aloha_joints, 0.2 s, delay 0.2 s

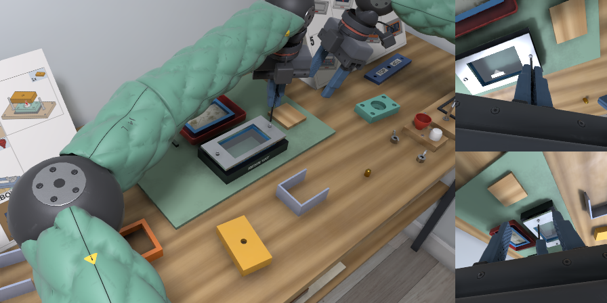R joints 105 69 -92 107 106 -82 -34, 741 -397 151, 16 31 -94, -95 30 -6, 61. L joints 100 -1 -88 75 -83 91 -136, 772 -297 127, 4 -5 -100, -53 -85 2, 4. Torso joints 452. Base. Camera 302 246 667, 53 -48 -70, -63 -78 6
[1.748, -0.021, -1.533, 1.305, -1.442, 1.586, -2.369, 0.03, 1.835, 1.203, -1.597, 1.869, 1.858, -1.423, -0.598, 0.55, 0.452, 0.000, 0.000, 0.000]

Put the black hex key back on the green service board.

[1.606, 0.105, -1.346, 1.314, -1.271, 1.469, -2.502, 0.00, 1.793, 1.196, -1.571, 1.954, 1.849, -1.064, -0.243, 0.28, 0.452, 0.000, 0.000, 0.000]
